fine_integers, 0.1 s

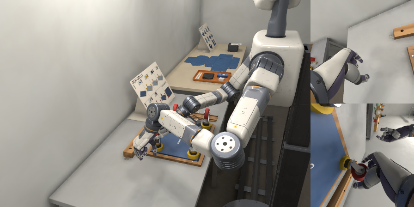R 532 138 105, 79 3 -61, -4 100 0, 52, tips 15 1 125, 15 93 126, 6 43 72, -10 41 61, -22 39 55. L 491 380 146, -21 -12 -97, -86 -46 25, 30, tips 15 -16 124, 15 -78 125, 6 -44 74, -10 -40 66, -21 -39 59. Base. Camera 88 1218 847, 35 -83 -44, -93 -37 -4
53194,13826,10530,-498,22267,202,5214,1510,77,12469,1527,9269,12550,610,4313,7226,-1015,4110,6115,-2174,3930,5549,49066,38029,14610,25058,-15018,-1825,2986,1517,-1573,12417,1484,-7758,12519,599,-4362,7410,-973,-4049,6598,-2105,-3860,5917,0,0,0

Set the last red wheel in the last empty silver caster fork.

52524,13813,11229,-497,22268,204,5246,1509,61,12466,1532,9330,12545,610,4330,7275,-1013,4093,6312,-2105,3794,5792,49045,38027,14606,25055,-15017,-1827,2958,1524,-1582,12419,1480,-7746,12516,585,-4380,7407,-978,-4068,6590,-2073,-3864,5919,0,0,0
